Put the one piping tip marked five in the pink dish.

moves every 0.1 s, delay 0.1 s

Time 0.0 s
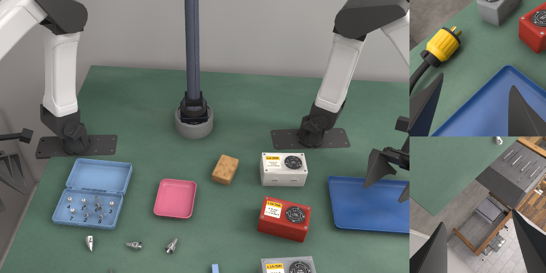C547 R411668360547557433581442508075 L590669368450553432445541573075

hold
R504502501501500501500
R510505502503499504500
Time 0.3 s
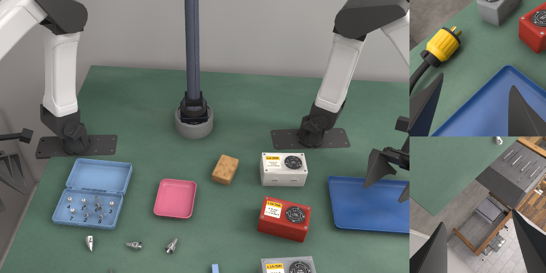C547 R411668360548557433581442508075 L590669368450553432445541573075

R518508504506499507500
R525510506509498511460
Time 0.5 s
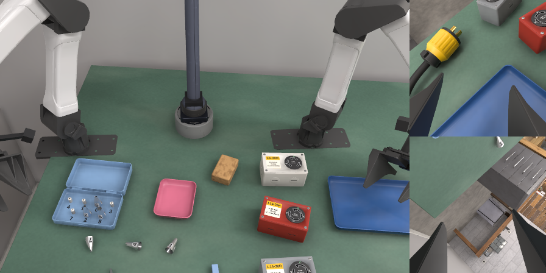C547 R413668360547559434582444508075 L590669368450553432445541573075

R530511508510499514460
R532511509510499517460
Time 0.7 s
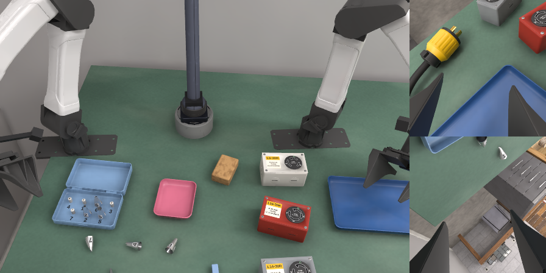C547 R416670361544564437585447506071 L590669367450553432445541573075

R533510511508500519479
R532507513506501521500
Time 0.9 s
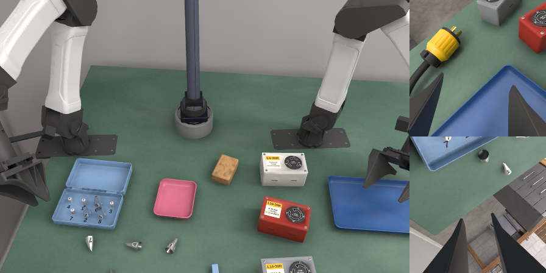C547 R423672363537573443591458503028 L590669368450553432445541573075

R532506513503502522500
R532505512499502522500
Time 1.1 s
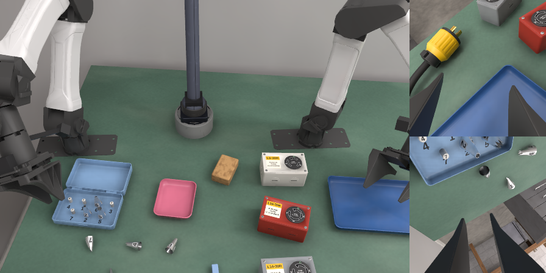C547 R429673365527580446595469502028 L590669368450553432445541573075

R530507510497502520500
R528509509495502518500
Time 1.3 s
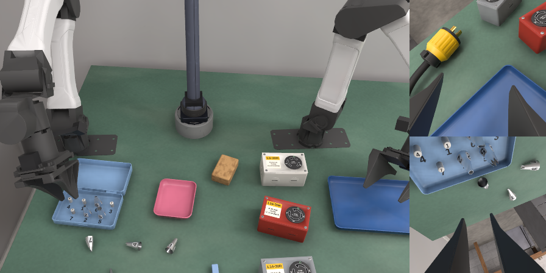C547 R434674367516582445598482501028 L590669367450553432445541573075

R525509507493502515500
R522509506492502511500
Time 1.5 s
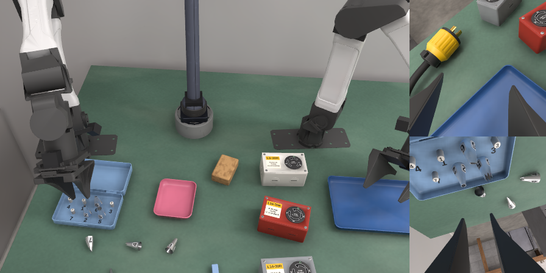C547 R439676368506582443600492500028 L590669368450553432445541573075

R518509505493501508500
R515510504494501506500
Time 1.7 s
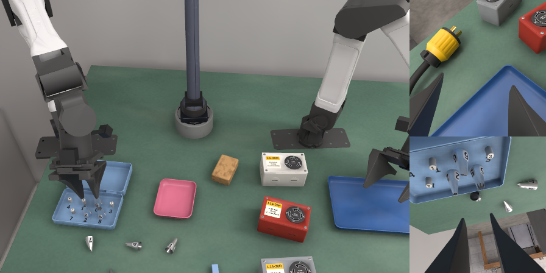C547 R443677369501579439600498499028 L590669368450553432445541573075

R510508503
hold
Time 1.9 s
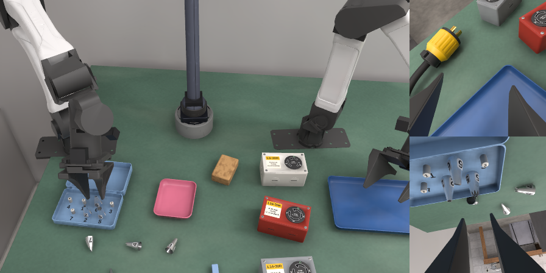C547 R445679370498577436600502499028 L590669367450553432445541573075

R502502501499500501500
hold
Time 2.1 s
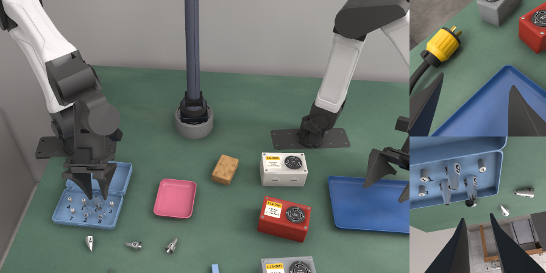C547 R446679370497576436600502498028 L590669368450553432445541573075

hold
R500504499500500501500
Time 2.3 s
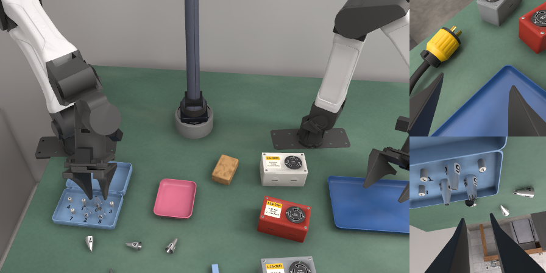C547 R446679370497576435600503499028 L590669368450553432445541573075

R500508499501500501500
R499514498501499502500
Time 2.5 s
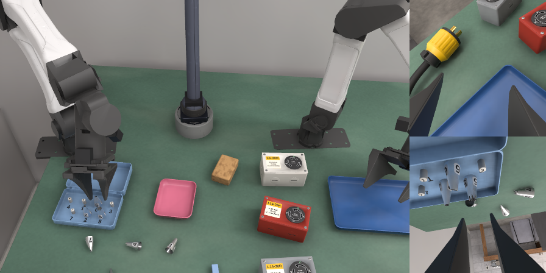C547 R446680370497576435600503498028 L590669367450553432445541573075

R499518497501498502500
R499521495
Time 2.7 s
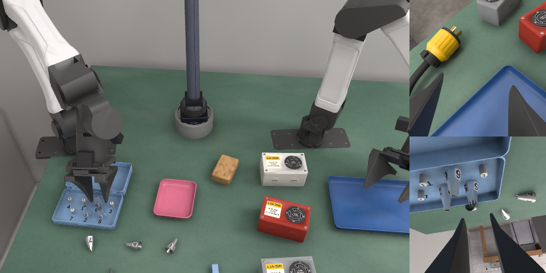C547 R446682370496577436600504499028 L590669368450553432445541573075

R499521494501499502500
R499519494
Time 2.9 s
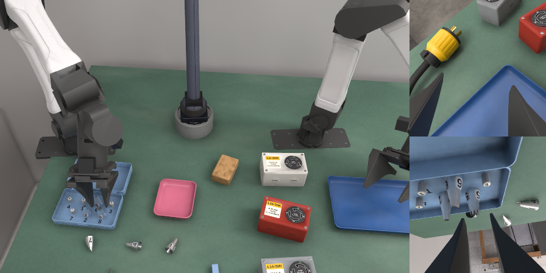C547 R446685369496577436600505500028 L590669368450553432445541573075

R500517495500500501496
R500514496500500500500
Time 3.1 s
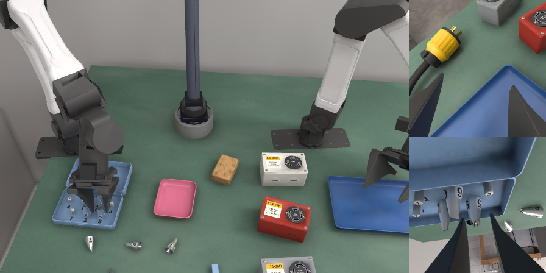C547 R446688368495577436600506500028 L590669368450553432445541573075

R500511497
R500507498
